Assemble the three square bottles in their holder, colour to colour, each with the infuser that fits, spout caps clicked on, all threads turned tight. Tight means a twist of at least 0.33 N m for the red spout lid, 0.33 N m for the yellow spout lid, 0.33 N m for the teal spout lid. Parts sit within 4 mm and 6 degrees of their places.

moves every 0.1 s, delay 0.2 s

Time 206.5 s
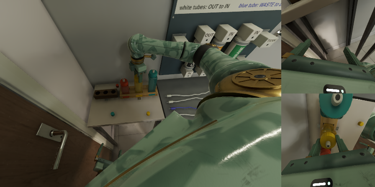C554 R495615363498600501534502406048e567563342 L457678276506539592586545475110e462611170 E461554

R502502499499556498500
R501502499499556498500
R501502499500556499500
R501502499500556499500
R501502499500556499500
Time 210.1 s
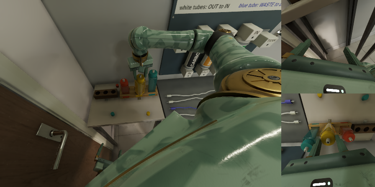C554 R499604353498600509407501464047e573552343 L457678276506539592586545475110e462611169 E461554

R510531480503450492500
R511539480501450490500
R500502505499502500500
R498500512496514503500
hold
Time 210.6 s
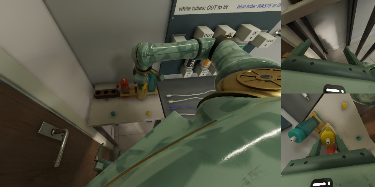C554 R502607344497597524470522407047e576556343 L457678278506538592586546476110e462612172 E461554

hold
R502504498
hold
hold
R501501501
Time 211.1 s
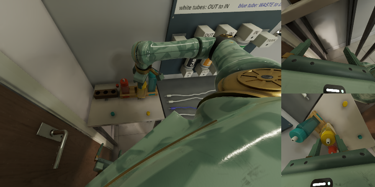C554 R501606345496598522459518411047e576555342 L457677277506539592586545475110e462612170 E461554

R501498500
R500495503499501499500
R498491506498501499500
R496492510496500500500
R495496515495500500500
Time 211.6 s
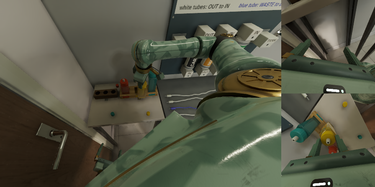C554 R502605345497598521459518411047e576554341 L457677276506539592586545475110e462611169 E461554

R495499518494500500500
R494500518494500500500
R494501518494500500500
R494500518494500499500
R495500517495500499500
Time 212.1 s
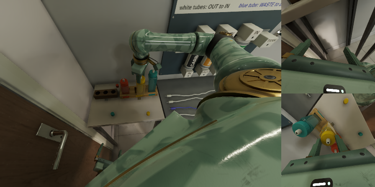C554 R499603353497599511459509409047e573553342 L457678276506539592586545475110e462611169 E461554

R495500515495500500500
R496500512496500500500
R497499509497500500500
R499499506
R499500504499500500500
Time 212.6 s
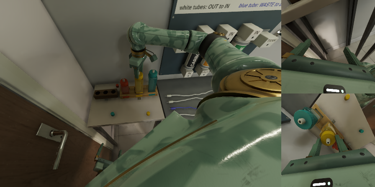C554 R497604361498600501459500409047e568554344 L457678276506539592586545475110e462611169 E461554

hold
hold
hold
hold
hold
hold
